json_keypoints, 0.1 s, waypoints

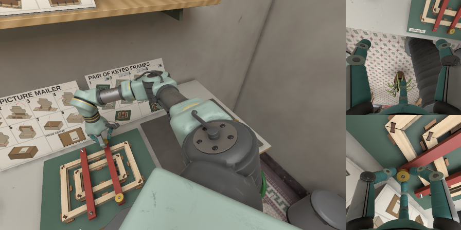R 540 -357 71, 0 0 -100, 21 98 0, 35, tips 0 -26 146, 22 12 146, -20 14 146. L 444 85 346, 0 0 -100, 0 -100 0, 142, tips 0 82 147, 71 -41 147, -71 -41 147. Base. Head -65 44. Camera 61 -76 685, 30 -65 -70, -91 -42 0
{"right": {"points": [540.1, -356.4, 191.4, 534.6, -383.6, 71.4, 546.3, -330.1, 71.3], "thumb": [0.0, -26.3, 146.1], "index": [22.3, 11.6, 145.8], "middle": [-20.1, 14.3, 146.4]}, "left": {"points": [443.9, 84.8, 465.6, 443.8, 3.9, 345.4, 443.7, 166.0, 345.7], "thumb": [0.0, 82.0, 146.6], "index": [71.1, -41.0, 146.5], "middle": [-71.1, -41.0, 146.5]}, "base": [0.0, 0.0, 0.000], "head": [-1.141, 0.772]}

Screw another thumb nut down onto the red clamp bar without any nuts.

{"right": {"points": [539.6, -356.4, 191.0, 533.8, -386.1, 71.1, 546.2, -327.4, 70.9], "thumb": [0.0, -28.5, 146.1], "index": [23.6, 13.3, 145.8], "middle": [-24.3, 15.1, 146.4]}, "left": {"points": [444.3, 85.9, 465.2, 444.2, 4.9, 345.2, 444.2, 167.0, 345.2]}, "head": [-1.133, 0.775]}
